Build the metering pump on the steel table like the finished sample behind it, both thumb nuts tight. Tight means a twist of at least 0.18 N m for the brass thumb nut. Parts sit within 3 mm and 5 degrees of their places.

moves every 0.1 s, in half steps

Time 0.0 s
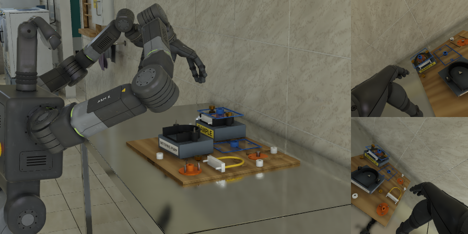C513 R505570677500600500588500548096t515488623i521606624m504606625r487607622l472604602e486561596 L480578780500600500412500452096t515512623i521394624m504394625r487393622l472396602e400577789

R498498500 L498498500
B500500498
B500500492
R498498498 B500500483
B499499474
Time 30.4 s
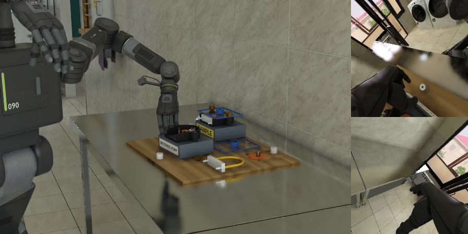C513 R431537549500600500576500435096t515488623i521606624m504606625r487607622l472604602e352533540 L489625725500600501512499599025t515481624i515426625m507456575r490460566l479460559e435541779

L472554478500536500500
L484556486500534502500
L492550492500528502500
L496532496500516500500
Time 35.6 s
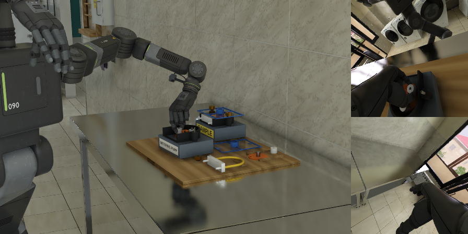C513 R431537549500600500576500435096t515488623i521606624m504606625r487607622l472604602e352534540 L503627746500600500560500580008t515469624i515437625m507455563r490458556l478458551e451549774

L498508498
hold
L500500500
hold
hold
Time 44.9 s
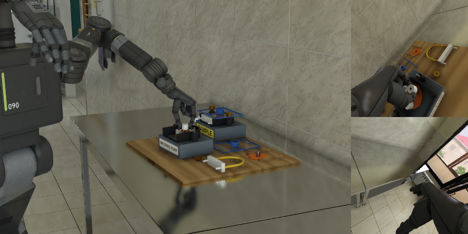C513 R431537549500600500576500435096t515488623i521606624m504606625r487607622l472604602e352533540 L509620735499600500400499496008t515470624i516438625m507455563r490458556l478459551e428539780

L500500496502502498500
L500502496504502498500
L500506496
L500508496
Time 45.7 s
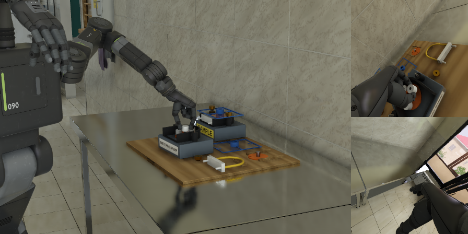C513 R431537549500600500576500435096t515488623i521606624m504606625r487607622l472604602e352533540 L509622735501600502400501497008t515470624i516438625m507455563r490458556l478459551e430540780

hold
hold
hold
hold
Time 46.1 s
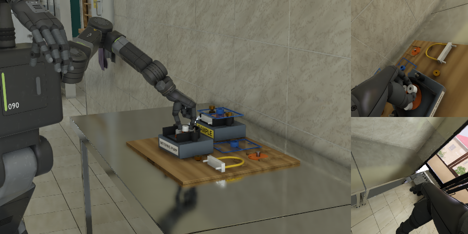C513 R431537549500600500576500435096t515488623i521606624m504606625r487607622l472604602e352533540 L509622735500600502400500497008t515470624i516438625m507455563r490458556l478459551e429540780

hold
L500494496
L500490496
L498488498t503487496
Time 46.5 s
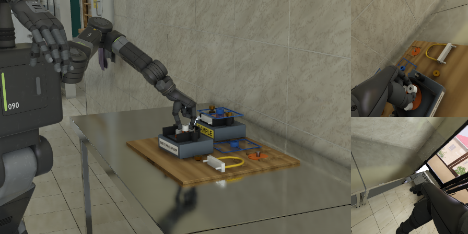C513 R431537549500600500576500435096t515488623i521606624m504606625r487607622l472604602e352533540 L509621735500600502400500497008t515470624i516438625m507455563r490458556l478459551e429540780

L498490498
hold
L500496498
hold
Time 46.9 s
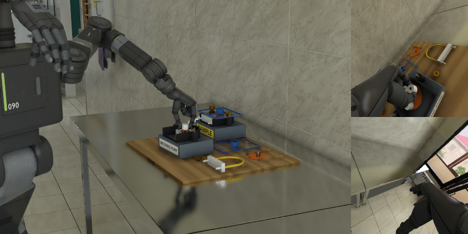C513 R431537549500600500576500435096t515488623i521606624m504606625r487607622l472604602e352533540 L509620735500600502400500497008t517470624i516438625m507455563r490458556l478459551e429539780

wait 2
L500498498500500498500
L500500498502500496500
L498504498502500494500
L498508498t500487496
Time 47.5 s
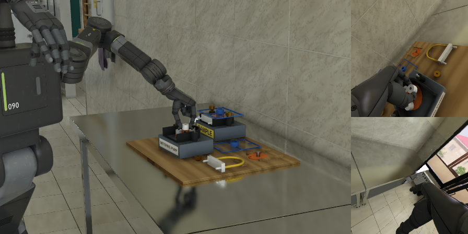C513 R431537549500600500576500435096t515488623i521606624m504606625r487607622l472604602e352533540 L509620735503600502400503497008t517470624i516438625m507455563r490458556l478459551e428540780

L500508498
L500508498
L500508498
L500510498
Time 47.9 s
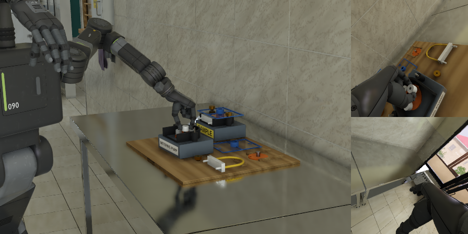C513 R431537549500600500576500435096t515488623i521606624m504606625r487607622l472604602e352533540 L509622735504600502400504497008t516470624i516438625m507455563r490458556l478459551e429541780

L500498498
hold
hold
hold
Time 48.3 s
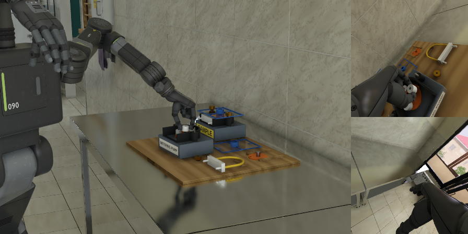C513 R431537549500600500576500435096t515488623i521606624m504606625r487607622l472604602e352534540 L509622735503600502400503497008t515469624i516437625m507455563r490458556l478459551e429541780

hold
hold
L500496498
L500492498
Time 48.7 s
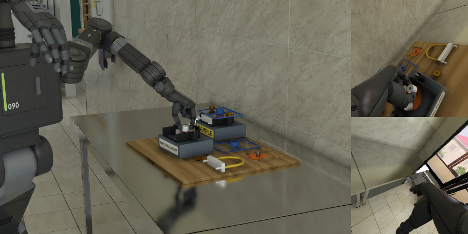C513 R431537549500600500576500435096t515488623i521606624m504606625r487607622l472604602e352533540 L509622735503600502400503497008t515469624i516437625m507455563r490458556l478459551e429541780

L500490498
L500490498
hold
hold
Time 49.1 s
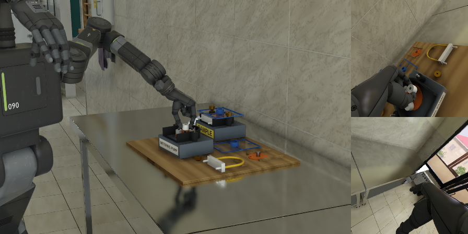C513 R431537549500600500576500435096t515488623i521606624m504606625r487607622l472604602e352533540 L509621735503600502400503497008t515469624i516437625m507455563r490458556l478459551e428540780

hold
L498498498500498498500
L494500496500498494500
L492504496500498494500
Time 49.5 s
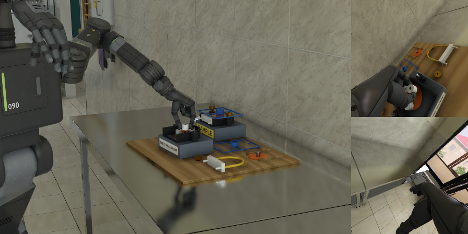C513 R431537549500600500576500435096t515488623i521606624m504606625r487607622l472604602e352533540 L509621735505600502400505496008t515469624i516437625m507455563r490458556l478459551e427540781

L494508496500500496500
L498510498
L500510496
L500510498
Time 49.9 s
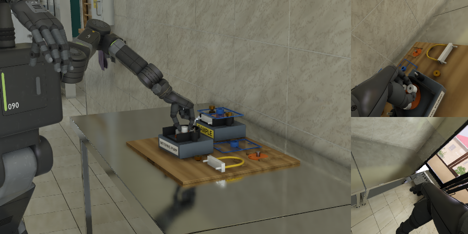C513 R431537549500600500576500435096t515488623i521606624m504606625r487607622l472604602e352533540 L508623735507600502400507496008t515469624i516437625m507455563r490458556l478459551e427542781

L500510498
L500510498
L500510498
L500510498
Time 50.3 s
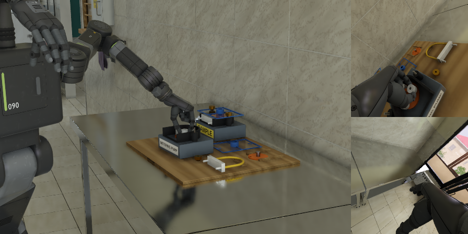C513 R431537549500600500576500435096t515488623i521606624m504606625r487607622l472604602e352533540 L508626735507600502400507496008t515469624i516437625m507455563r490458556l478459551e428543781

L500508496
L500508496
L500510498
L500508498
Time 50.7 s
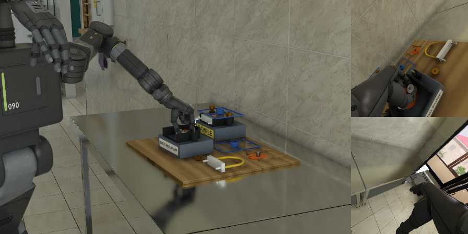C513 R431537549500600500576500435096t515488623i521606624m504606625r487607622l472604602e352533540 L508628735507600502400507496008t515469624i516437625m507455563r490458556l478459551e429544781

hold
hold
L498498498
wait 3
Lt501494498i501506498
L500496498t500501500i500501500
L500494498i500499500
